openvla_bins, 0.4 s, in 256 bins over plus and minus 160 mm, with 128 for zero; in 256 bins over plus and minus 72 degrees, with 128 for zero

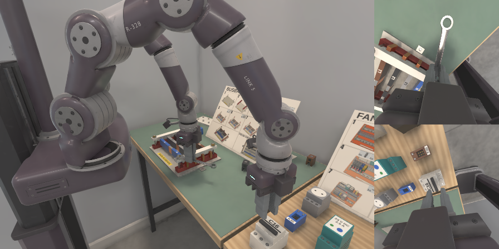R 187 199 474, 6 92 39, -93 19 -31, 21. L 12 129 782, 6 92 38, -54 35 -76, 13. Base. Camera 1361, -6 -92 -38

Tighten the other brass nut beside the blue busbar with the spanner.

128 128 128 128 128 128 57 133 128 127 127 127 127 0 128 128 128
